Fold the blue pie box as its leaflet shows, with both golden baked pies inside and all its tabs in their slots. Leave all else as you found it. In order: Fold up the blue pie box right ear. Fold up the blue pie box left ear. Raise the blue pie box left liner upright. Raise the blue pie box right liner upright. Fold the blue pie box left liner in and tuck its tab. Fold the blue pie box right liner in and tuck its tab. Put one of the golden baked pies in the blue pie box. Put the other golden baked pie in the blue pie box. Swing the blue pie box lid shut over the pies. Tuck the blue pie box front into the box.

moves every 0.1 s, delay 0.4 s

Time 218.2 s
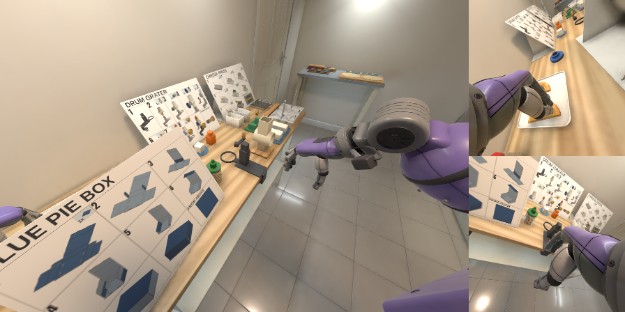C541 R546582323500600499437501578072t515503624i520590626m504591625r487592622e617558262 L369607292501600505477506403004t515463624i521447625m504442625r487445622e389575201

L491501510503507499500r500490500
L492501510503507499500
L492500510503507499500
L492500511502507500500
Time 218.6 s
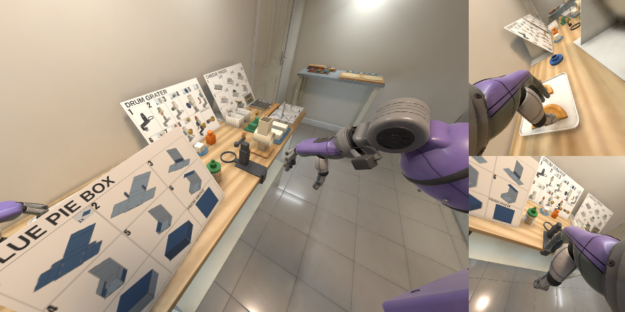C541 R546582323500600499437501578072t515503624i520590626m504591625r487592622e617558262 L365607297504599509466510406048t515485625i521420626m504423625r488424622e387574208

L491500510502506500500
L495500507502504500500
L498500502
hold
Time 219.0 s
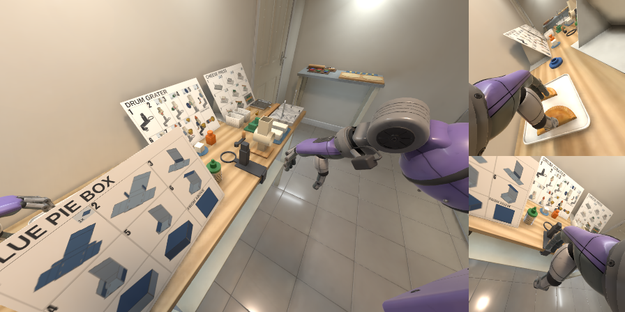C541 R546582323500600499437501578072t515503624i520590626m504591625r487592622e617558262 L362607301506599512457514411054t515488624i521419626m504418625r487418622e387573216

L500500500500500500500
hold
hold
L497511501
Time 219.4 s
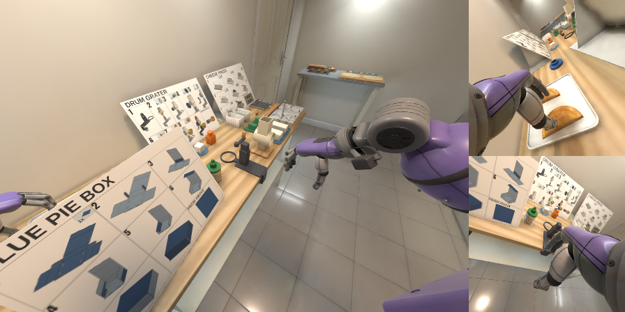C541 R546582323500600499437501578072t515503624i520590626m504591625r487592622e617558262 L360607303507599514454516413054t515488624i521419626m504418625r487418622e386572219

L495521503
L496523503
L498520502
L499516500
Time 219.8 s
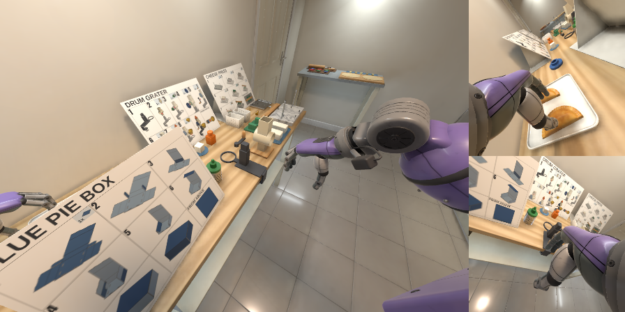C541 R546582323500600499437501578072t515503624i520590626m504591625r487592622e617558262 L360609303507599514454516413054t515488624i521419626m504418625r487418622e387573220

L500514500
L500511500
L500509500
hold
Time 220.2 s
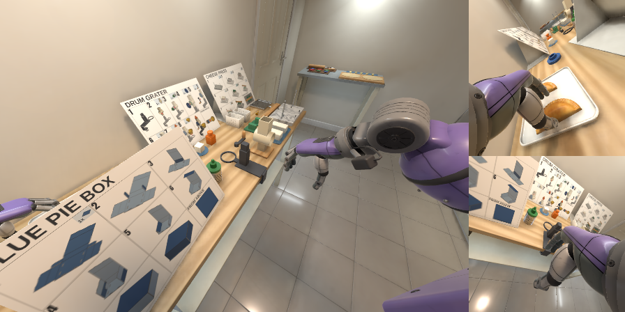C541 R546582323500600499437501578072t515503624i520590626m504591625r487592622e617558262 L359618304507599514454516413054t515488624i521419626m504418625r487418622e388575223

hold
hold
Lt500497500i500503500m500503500r500503500
Lt500494500i500505500m500505500r500505500
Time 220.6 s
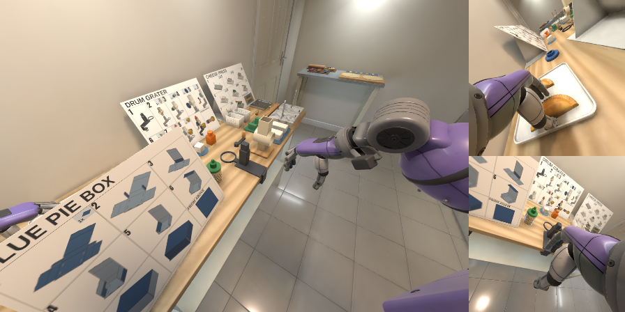C541 R546582323500600499437501578072t515503624i520590626m504591625r487592622e617558262 L359621304507599514454516413053t515487624i521419626m504418625r487418622e389576223

Lm500505500r500505500
Lt500496500i500506500m500505500r500505500
Lt500496500i500506500m500505500r500506500
Lt500496500i500506500m500505500r500506500
Lt500496500i500507500m500505500r500506500
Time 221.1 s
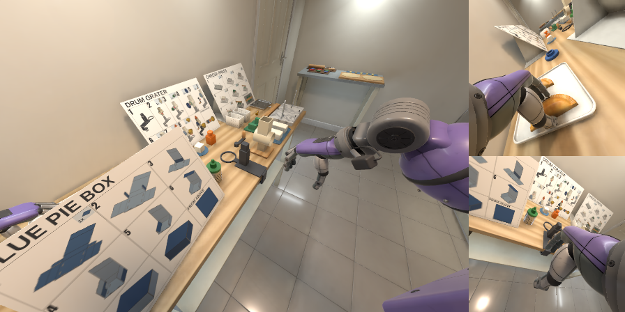C541 R546582323500600499437501578072t515503624i520590626m504591625r487592622e617558262 L359621304507599514454516413045t515483624i521423626m504423625r487422622e389576223

Lt500501500i500502500m500505500r500506500
Lt500497499i500503499m500501500r500505500
Lt500490498i500505498
Lt501484497i500508498m500501499
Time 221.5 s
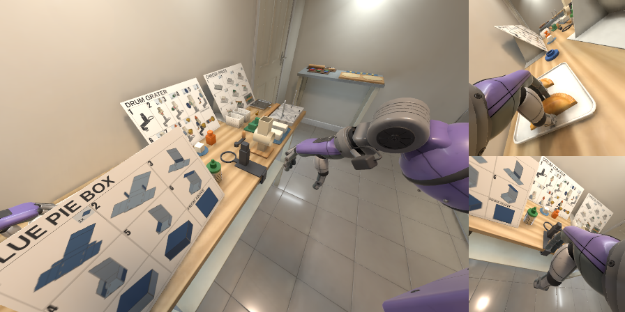C541 R546582323500600499437501578072t515503624i520590626m504591625r487592622e617558262 L359621304507599514454516413036t515480625i521429626m504428625r488429622e389576223

Lt501484497i500508498m500503498
Li500509498m500504498r500502499
Lm500504499
Lr500503499
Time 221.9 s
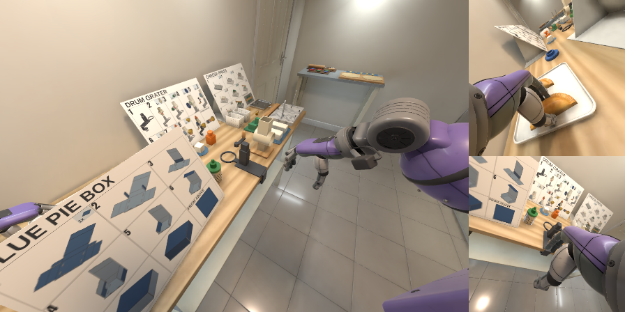C541 R546582323500600499437501578072t515503624i520590626m504591625r487592622e617558262 L359621304507599514454516413034t515479624i521430625m504429625r488434622e389576223

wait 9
L500496500
L500492500
L501486499
L502483498
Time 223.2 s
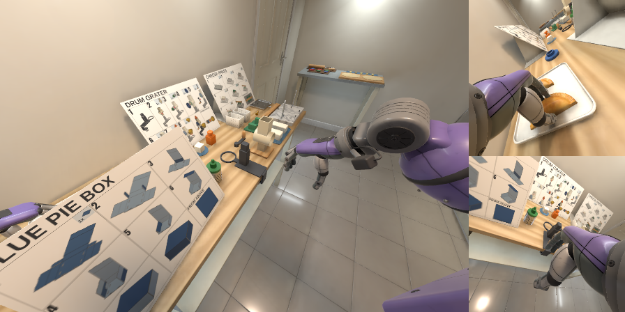C541 R546582323500600499437501578072t515503624i520590626m504591625r487592622e617558262 L359621304507599514454516413033t515478624i521430625m504430625r487435622e389576223

L503478497
L504477497
L503485498
L501495499
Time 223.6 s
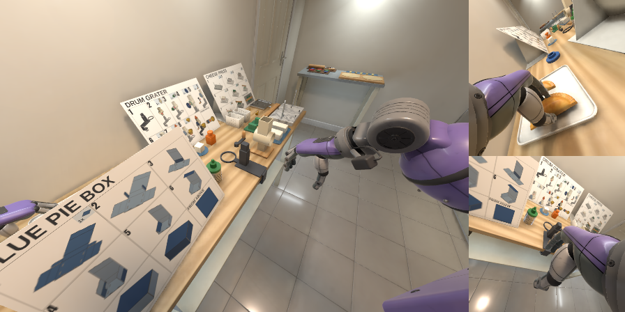C541 R546582323500600499437501578072t515503624i520590626m504591625r487592622e617558262 L359616304507599514454516413033t515478624i521431625m504430625r487435622e388575222

hold
hold
L509498488499492500500
L518495477498485500500
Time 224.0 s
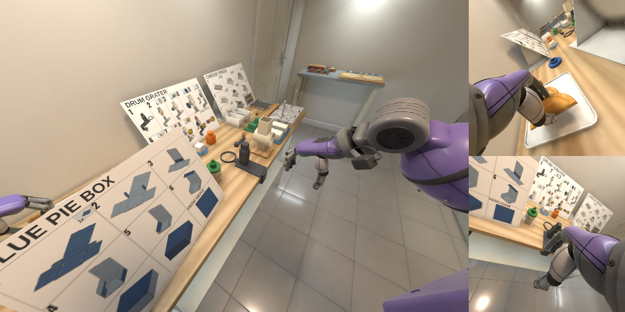C541 R546582323500600499437501578072t515503624i520590626m504591625r487592622e617558262 L360610303507599514454515413033t515478624i521431625m504430625r487435622e387573219

L523494471498481500500
L523493471499481500500
L523493469499482500500
L521492466499483500500
L521491459499484500500
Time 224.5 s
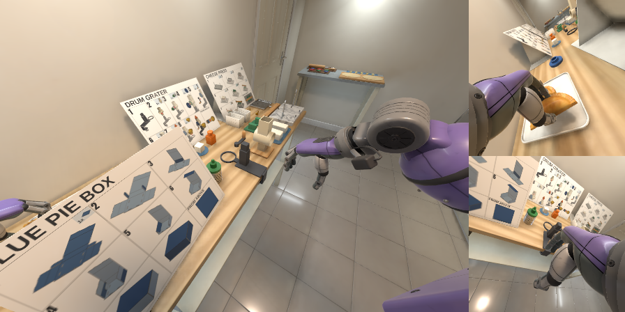C541 R546582323500600499437501578072t515503624i520590626m504591625r487592622e617558262 L365609297505599513466514407033t515478624i521431625m504430625r487435622e389575204

L520489452499485499500
L518489450499486499500
L517490448499486500500
L514493448499490500500
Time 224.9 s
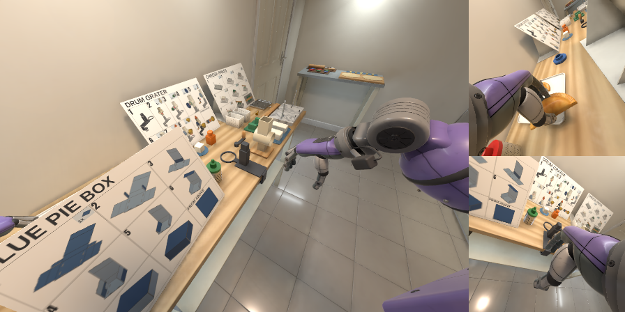C541 R546582323500600499437501578072t515503624i520590626m504591625r487592622e617558262 L374605283501599513492513401033t515478624i521431625m504430625r487435622e398579184

L509497447499494499500
L506500446499496499500
L505500447500496499500
L505500446500497499500
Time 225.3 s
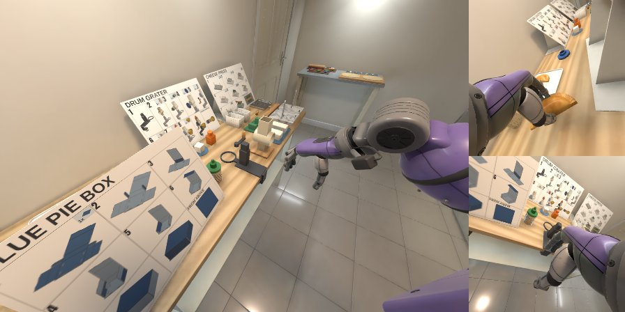C541 R546582323500600499437501578072t515503624i520590626m504591625r487592622e617558262 L381601262498599513513513402033t515478624i521431625m504430625r487435622e415582167

L504500445499496499500
L497499446499491499500
L489498447500486499500e536496490
L485497447500483500500
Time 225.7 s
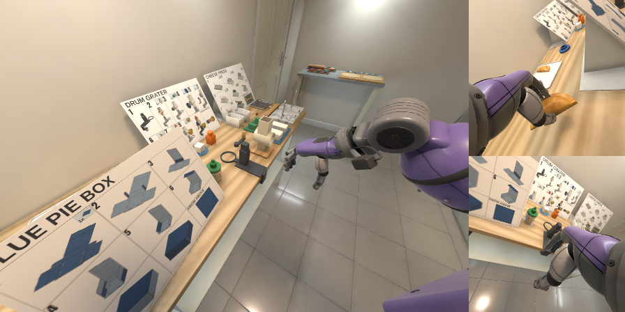C541 R546582323500600499437501578072t515503624i520590626m504591625r487592622e617558262 L384600242497599512520513403033t515478624i521431625m504430625r487435621e429581157

L484497449500482500500
L482499453500481500500
L479501458500481500500
L474506467500481500500
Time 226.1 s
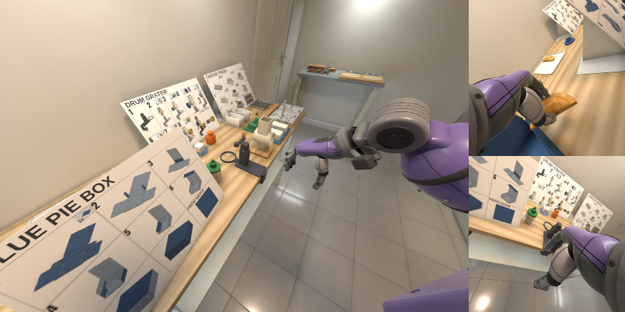C541 R546582323500600499437501578072t515503624i520590626m504591625r487592622e617558262 L382599219496599512532512406033t515478624i521431625m504430625r487435621e446578150

L469511476501481501500
L467514483501481502500
L469513485501483502500
L480508491500489501500
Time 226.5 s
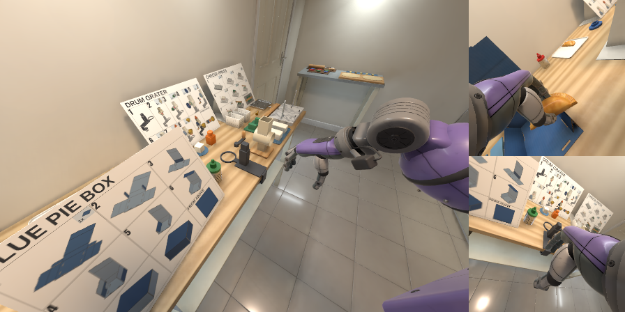C541 R546582323500600499437501578072t515503624i520590626m504591625r487592622e617558262 L373599197492599511559513420033t515478624i521431625m504430625r487435621e455576148

hold
hold
hold
hold
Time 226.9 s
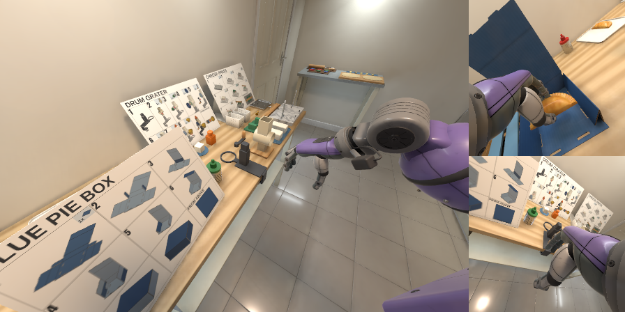C541 R546582323500600499437501578072t515503624i520590626m504591625r487592622e617558262 L361603190489599510576515436033t515478624i521431625m504430625r487435621e452579150

hold
L500500501t502485497i499509498
hold
hold
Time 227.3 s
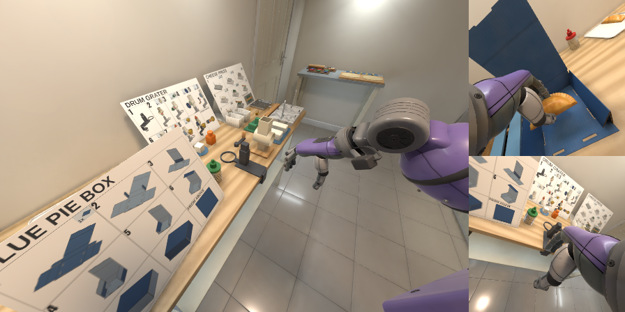C541 R546582323500600499437501578072t515503624i520590626m504591625r487592622e617558262 L359604189488599509578515439033t515478624i521431625m504430625r487435621e451579151

hold
L491511506
L483523512500501500500e485514512
L480528515e483515514
L484526513500501500500
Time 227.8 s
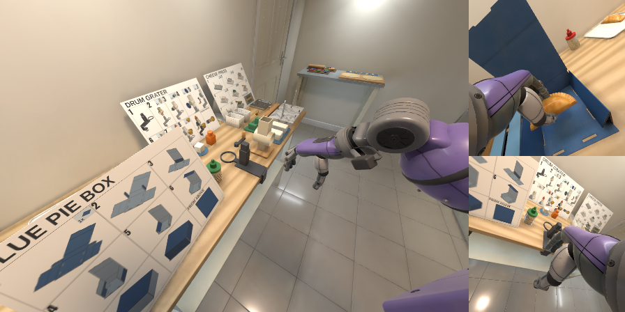C541 R546582323500600499437501578072t515503624i520590626m504591625r487592622e617558262 L359604189488599509578515439033t516478624i521431625m504430625r487436621e451579151

L489524509
L494520505
L497515503t500485496
L499510501
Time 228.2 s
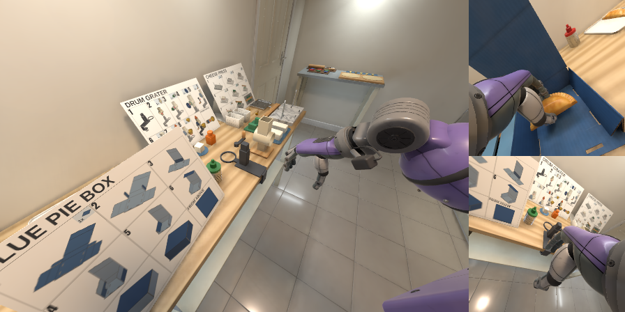C541 R546582323500600499437501578072t515503624i520590626m504591625r487592622e617558262 L353613194488599510577515438033t516478624i521431625m504430625r487436621e445585155

L500505500
L500502500
hold
hold
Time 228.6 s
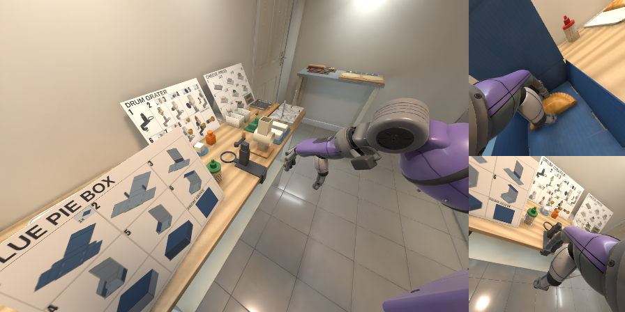C541 R546582323500600499437501578072t515503624i520590626m504591625r487592622e617558262 L350621196488599510577515438033t516478624i521430625m504430625r487436621e444587158

L500500500
hold
hold
Lt499486497m501504499
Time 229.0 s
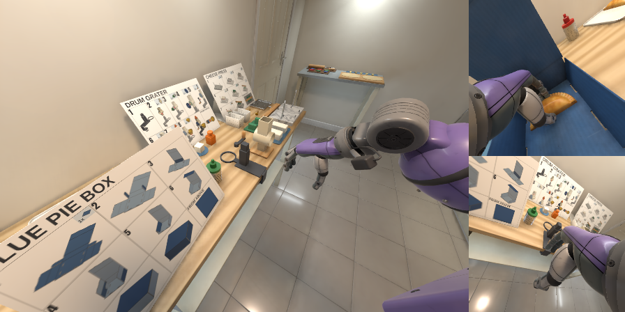C541 R546582323500600499437501578072t515503624i520590626m504591625r487592622e617558262 L350622196488599510577515438033t516478624i521430625m504430625r487436621e444587158

L500500500
hold
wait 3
Lt499493499i500504499m500502499r500501500
L500501500t500501500i500499500m500499500r500499500
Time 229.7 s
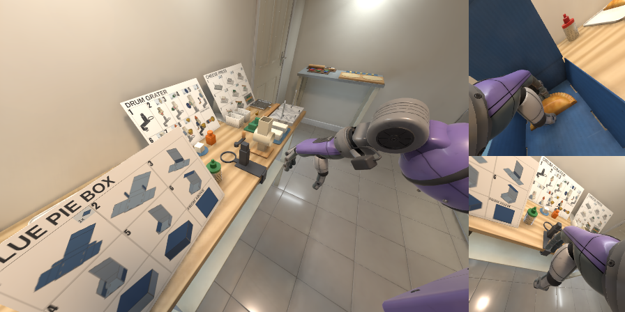C541 R546582323500600499437501578072t515503624i520590626m504591625r487592622e617558262 L350622196488599510577515438033t516478624i521430625m504430625r487436621e444587158

hold
Lt500501500i500498500m500498500r500498500
Lt500502500i500498500m500498500r500497500
Lt500503500i500497500m500497500r500496500
Lt500509500i500491500m500491500r500489500
Lt499510500r500488500
Lt499510500r500489500
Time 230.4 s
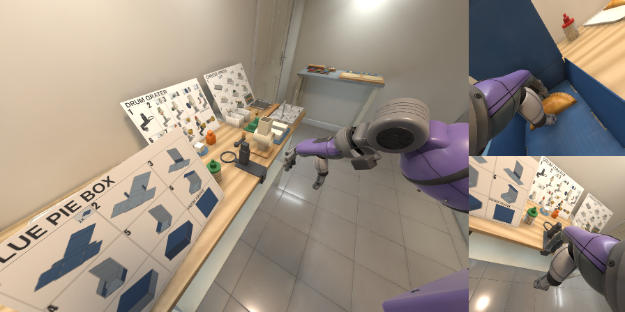C541 R546582323500600499437501578072t515503624i520590626m504591625r487592622e617558262 L350622196488599509577515438038t516480624i521428625m504428625r487433622e444587158

L500501499t499508500
hold
hold
hold
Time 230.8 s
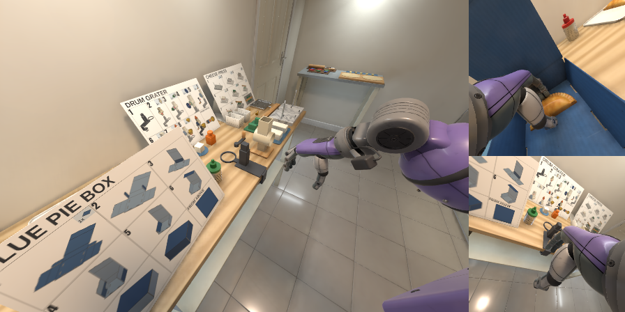C541 R546582323500600499437501578072t515503624i520590626m504591625r487592622e617558262 L350622196488599510577515438054t515488624i521419625m504419625r487421622e444587158

L501501499
L501495499
L502485499t499502501
L508474495500501500500t500497500
L518466488499503499500t500495500
L527465488499506498500
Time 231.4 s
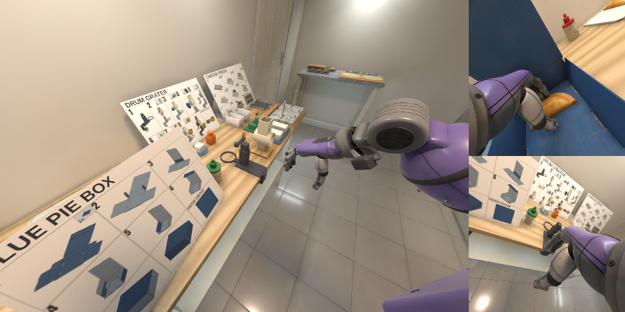C541 R546582323500600499437501578072t515503624i520590626m504591625r487592622e617558262 L351621196488599509577515438058t515491624i521419625m504419625r487418622e444587157

L534470494499509498500
L537477505499513498500t500499500
L539483515499517498500
L536489526499519499500e509496497
